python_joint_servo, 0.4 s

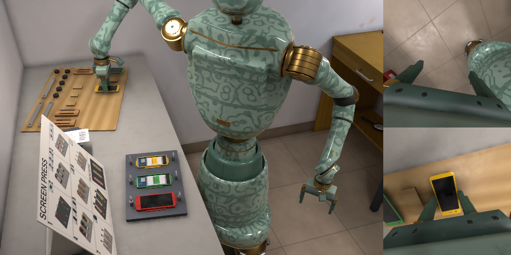R joints 63 127 -102 113 112 -51 -128, 127 -604 826, 0 0 -100, 86 51 0, 51. L joints -41 27 5 98 43 -55 13, 83 406 528, 1 0 -100, 0 -100 0, 110. Torso joints 265. Base. Camera 1240 459 1744, -69 -38 -61, -48 87 0
right.servo_j([1.100, 2.225, -1.773, 1.966, 1.952, -0.882, -2.238])
right.gripper.move(0.051)
left.servo_j([-0.716, 0.471, 0.095, 1.703, 0.753, -0.958, 0.221])
left.gripper.move(0.110)
torso.move(0.265)
base.move(0.000, 0.000, 0.000)

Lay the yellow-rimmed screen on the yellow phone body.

right.servo_j([1.089, 2.255, -1.737, 1.982, 1.984, -0.914, -2.244])
right.gripper.move(0.048)
